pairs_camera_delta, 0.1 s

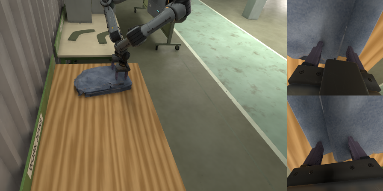R -228 -236 1676, -19 77 61, -91 9 -40, 66. L -181 -142 1577, -19 77 61, 92 -9 39, 66. Base. Camera 1810, 12 -76 -64

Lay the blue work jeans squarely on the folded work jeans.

R: position x=-1 y=+1 z=+1 | L: position x=-1 y=+1 z=+1 | base forward=+0 left=+0 turn_left=+0.0
